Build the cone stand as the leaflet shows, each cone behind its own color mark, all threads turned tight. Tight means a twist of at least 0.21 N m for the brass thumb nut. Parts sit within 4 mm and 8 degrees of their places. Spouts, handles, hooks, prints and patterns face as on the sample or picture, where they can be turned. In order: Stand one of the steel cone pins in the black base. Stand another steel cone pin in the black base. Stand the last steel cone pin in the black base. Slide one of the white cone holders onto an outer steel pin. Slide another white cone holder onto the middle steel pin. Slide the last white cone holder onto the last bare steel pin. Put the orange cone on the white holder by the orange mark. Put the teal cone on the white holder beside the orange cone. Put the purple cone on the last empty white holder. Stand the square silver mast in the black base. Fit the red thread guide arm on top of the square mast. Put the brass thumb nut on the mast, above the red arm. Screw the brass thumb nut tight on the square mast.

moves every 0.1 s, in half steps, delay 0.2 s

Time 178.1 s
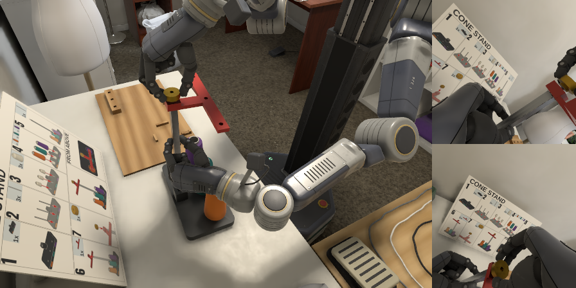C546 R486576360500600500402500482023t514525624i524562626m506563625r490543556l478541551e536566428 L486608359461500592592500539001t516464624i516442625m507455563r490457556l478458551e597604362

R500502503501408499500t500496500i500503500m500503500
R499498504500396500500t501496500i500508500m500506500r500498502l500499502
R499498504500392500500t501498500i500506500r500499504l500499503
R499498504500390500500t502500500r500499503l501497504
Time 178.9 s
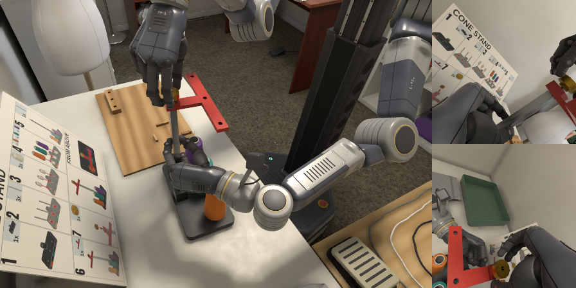C546 R486577360500600501482501402034t515522625i524571626m506571626r490540562l479538556e527572432 L486608359461500592592500539001t516464624i516442625m507455563r490457556l478458551e597604362

R502498504500488500500i500493500m500494500
Rt500505499i499498499m500499499
R500500503500522500500t501513497i499498498m500498498r500500498l500501498
R500500503500562500500t501518496i499496498m500496498r500500497l501500497e535544488
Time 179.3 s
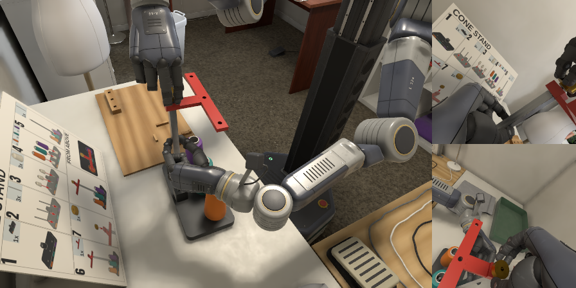C546 R486577360500600500523500403025t515523625i524562626m506564626r490540566l479539560e520564434 L486608359461500592592500539001t516464624i516442625m507455563r490457556l478458551e597604362

R500500503500592500500t502517496i499493498m500494498r500500497l501501497
R501500501500606500500i499492498m500492497r500500497l501501497
R501500501500610500500r500500497
R500500503500610500500r500500497l500500498
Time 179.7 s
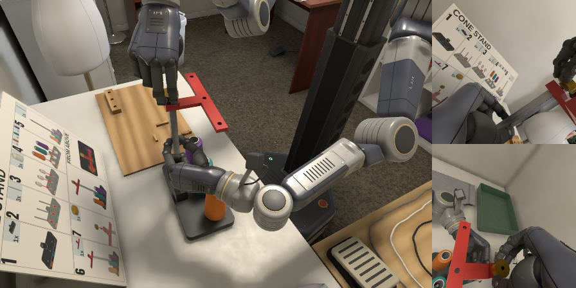C546 R486577360500600500493500400022t515527624i524564626m506565626r490540564l479539558e527573432 L486608359461500592592500539001t516464624i516442625m507455563r490457556l478458551e597604362

R500498503500610500500r500500497l500500498
R499498501501608501500
R500498503501592501500t502510497i499495498m500495498
R500498503501552501500t500502500i500499500m500499500r500500501l500500501
